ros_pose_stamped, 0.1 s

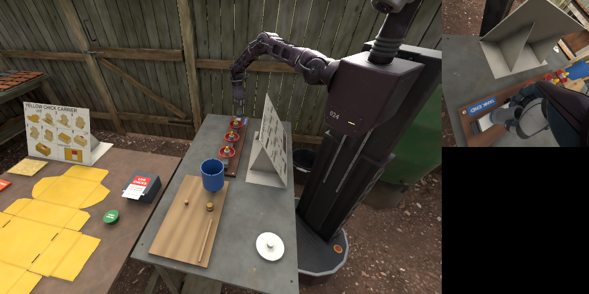R 94 -623 149, -8 -25 -97, 30 92 -26, 18, tips 12 25 104, 20 55 104, 4 55 104, -8 34 49, -18 33 44. Base. Camera 765 279 758, -38 -66 -65, -85 52 -3
pose: {position: {x: 0.0937, y: -0.6225, z: 0.1494}, orientation: {x: -0.156, y: -0.979, z: 0.129, w: 0.022}}
gripper: {position: 0.0176}
thumb: {thumb_x: 0.0124, thumb_y: 0.0249, thumb_z: 0.1039}
index: {index_x: 0.0204, index_y: 0.0549, index_z: 0.1042}
middle: {middle_x: 0.0038, middle_y: 0.0552, middle_z: 0.1044}
ring: {ring_x: -0.0084, ring_y: 0.0337, ring_z: 0.0494}
little: {little_x: -0.0178, little_y: 0.0331, little_z: 0.0444}
base: {forward: 0.0000, left: 0.0000, turn_left: 0.000}

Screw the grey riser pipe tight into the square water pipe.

pose: {position: {x: 0.0942, y: -0.6227, z: 0.1497}, orientation: {x: -0.404, y: -0.906, z: 0.118, w: 0.054}}
gripper: {position: 0.0026}
thumb: {thumb_x: 0.0154, thumb_y: 0.0449, thumb_z: 0.0959}
index: {index_x: 0.0184, index_y: 0.0469, index_z: 0.1022}
middle: {middle_x: 0.0048, middle_y: 0.0452, middle_z: 0.1004}
ring: {ring_x: -0.0084, ring_y: 0.0347, ring_z: 0.0474}
little: {little_x: -0.0178, little_y: 0.0342, little_z: 0.0439}
